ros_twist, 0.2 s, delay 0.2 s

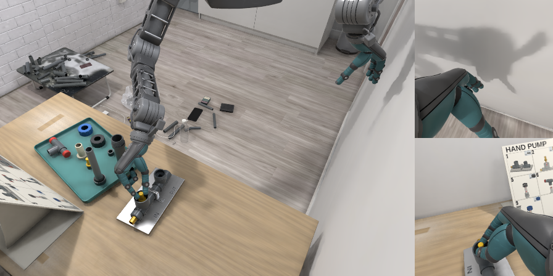R 604 -522 90, 64 16 -75, 25 -97 0, 3, tips 15 34 125, 16 58 126, 7 45 62, -10 43 56. L 556 128 317, -3 -6 -100, -8 -100 6, 96, tips 15 12 123, 21 -106 124, 4 -106 125, -13 -107 122. Base. Camera 1078 -514 766, -66 25 -71, 31 95 5

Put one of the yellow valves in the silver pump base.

right_twist: {linear: {x: 0.000, y: 0.000, z: 0.000}, angular: {x: 0.00, y: 0.00, z: 0.00}}
right_gripper: {position: 0.017}
right_thumb: {thumb_x: 0.000, thumb_y: -0.022, thumb_z: 0.001}
right_index: {index_x: 0.000, index_y: 0.019, index_z: -0.003}
right_middle: {middle_x: 0.000, middle_y: 0.000, middle_z: 0.021}
right_ring: {ring_x: 0.000, ring_y: -0.006, ring_z: 0.027}
left_twist: {linear: {x: 0.000, y: 0.000, z: 0.000}, angular: {x: 0.00, y: 0.00, z: 0.00}}
left_gripper: {position: 0.096}
left_thumb: {thumb_x: 0.000, thumb_y: 0.000, thumb_z: 0.000}
left_index: {index_x: 0.000, index_y: 0.000, index_z: 0.000}
left_middle: {middle_x: 0.000, middle_y: 0.000, middle_z: 0.000}
left_ring: {ring_x: 0.000, ring_y: 0.000, ring_z: 0.000}
cmd_vel: {linear: {x: 0.000, y: 0.000}, angular: {z: 0.00}}
